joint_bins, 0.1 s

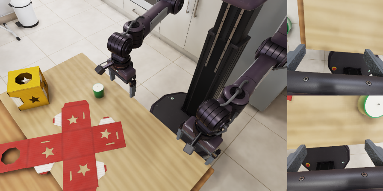R joints -4 1 -13 98 1 -94 13, 420 -144 840, 0 0 -100, 0 -100 0, 110. L joints -6 -1 2 100 -9 -93 7, 423 222 840, 1 0 -100, 0 -100 0, 110. Torso joints 846. Base. Camera 763 289 1495, -45 -41 -79, -72 70 5

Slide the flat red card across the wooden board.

128 128 132 129 127 130 125 176 130 131 116 126 131 138 134 185 128 128 128 128
